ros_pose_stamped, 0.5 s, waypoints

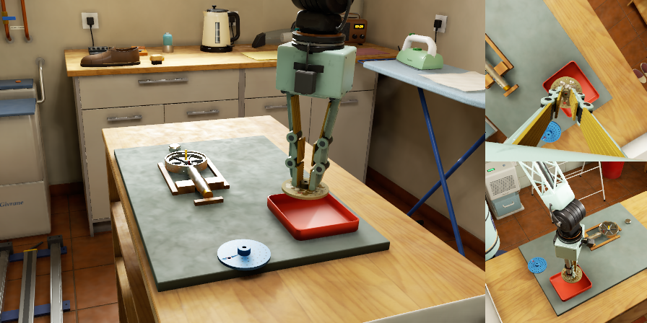R 311 -651 108, 1 1 -100, -72 -69 -1, 21. Camera -480 -229 483, 87 -32 -37, -34 -94 2
pose: {position: {x: 0.3106, y: -0.6506, z: 0.1083}, orientation: {x: -0.920, y: 0.391, z: -0.004, w: 0.006}}
gripper: {position: 0.0205}

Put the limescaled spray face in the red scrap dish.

pose: {position: {x: 0.2977, y: -0.6579, z: 0.0878}, orientation: {x: -0.908, y: 0.419, z: 0.000, w: 0.002}}
gripper: {position: 0.0111}
